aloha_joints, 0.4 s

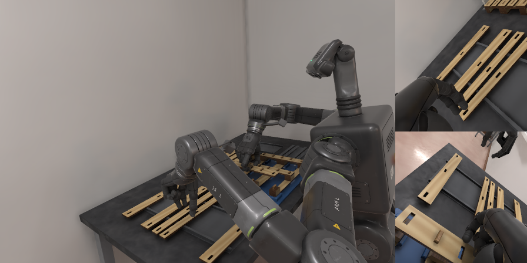R joints 99 20 -77 115 90 -65 9, 353 86 87, -2 -1 -100, 4 100 -1, 19, tips 17 23 107, 17 69 108, 6 45 62, -10 43 56, -22 42 51. L joints 122 110 -84 122 100 -79 -3, 336 453 128, 0 0 -100, -96 29 0, 41, tips 15 -19 125, 24 -75 126, 6 -75 126, -10 -40 66, -21 -39 60. Torso joints 171. Base. Camera -112 874 502, 65 -71 -27, -75 -66 -8
[2.125, 1.926, -1.460, 2.129, 1.751, -1.384, -0.059, 0.43, 0.015, -0.019, 0.125, 0.024, -0.075, 0.126, 0.006, -0.075, 0.126, -0.010, -0.040, 0.066, -0.021, -0.039, 0.060, 1.729, 0.349, -1.341, 2.011, 1.575, -1.143, 0.154, 0.20, 0.017, 0.023, 0.107, 0.017, 0.069, 0.108, 0.006, 0.045, 0.062, -0.010, 0.043, 0.056, -0.022, 0.042, 0.051, 0.171, 0.000, 0.000, 0.000]

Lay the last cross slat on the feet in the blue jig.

[2.126, 1.925, -1.459, 2.130, 1.751, -1.385, -0.057, 0.43, 0.015, -0.019, 0.125, 0.024, -0.075, 0.126, 0.006, -0.075, 0.126, -0.010, -0.040, 0.066, -0.021, -0.039, 0.060, 1.682, 0.311, -1.377, 2.007, 1.528, -1.110, 0.135, 0.04, 0.017, 0.028, 0.105, 0.018, 0.062, 0.105, 0.006, 0.045, 0.062, -0.010, 0.043, 0.056, -0.022, 0.042, 0.051, 0.171, 0.000, 0.000, 0.000]
